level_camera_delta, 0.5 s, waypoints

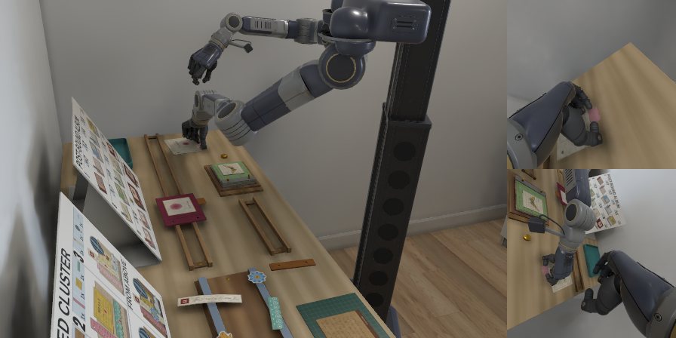R -168 436 1526, -33 94 7, -40 -8 -91, 20, tips 16 23 106, 17 72 107, 6 44 74, -10 40 66, -21 39 59. L -165 643 1470, 0 100 1, 45 1 -89, 18, tips 16 -19 106, 18 -60 108, 6 -43 74, -10 -40 66, -21 -39 60. Base. Camera 639, 2 44 90, 100 -4 0

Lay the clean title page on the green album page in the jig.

R500500500500500500499t500500500i500500500m500500500r500500500l500499500 L501502498500500500483t501487497i502511494m500500496r500500496l501500496 B500500500
